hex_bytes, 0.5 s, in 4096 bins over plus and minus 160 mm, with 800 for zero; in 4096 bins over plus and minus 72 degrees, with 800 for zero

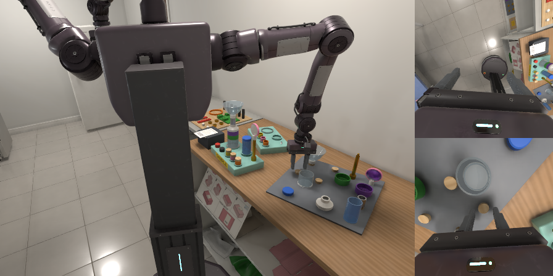R 373 614 925, 0 100 0, -100 0 5, 42. L -451 156 1166, 0 100 0, 99 0 12, 110. Base. Camera 662, -2 44 90, 100 5 0

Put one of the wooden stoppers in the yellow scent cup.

7FA7F78BF8008008009F0800800800800800800000800800800
